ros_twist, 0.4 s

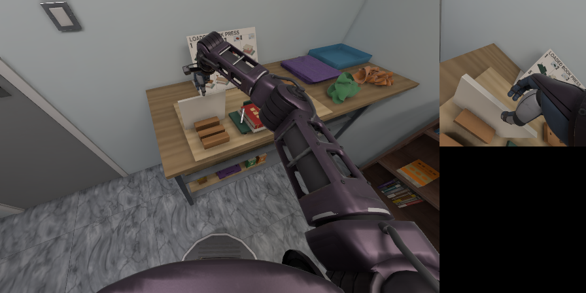R 668 61 193, 0 0 -100, 92 39 0, 30, tips 12 18 105, 20 61 105, 5 61 105, -8 34 55, -18 33 50. Base. Camera 126 -2 528, 61 -1 -80, -2 -100 0

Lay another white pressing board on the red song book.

twist: {linear: {x: 0.000, y: -0.002, z: -0.039}, angular: {x: 0.00, y: 0.01, z: -0.02}}
gripper: {position: 0.019}
thumb: {thumb_x: 0.000, thumb_y: 0.015, thumb_z: 0.000}
index: {index_x: 0.000, index_y: -0.011, index_z: 0.001}
middle: {middle_x: 0.000, middle_y: -0.009, middle_z: 0.001}
ring: {ring_x: 0.000, ring_y: 0.000, ring_z: 0.000}
little: {little_x: 0.000, little_y: 0.000, little_z: 0.000}
cmd_vel: {linear: {x: 0.000, y: 0.000}, angular: {z: 0.000}}
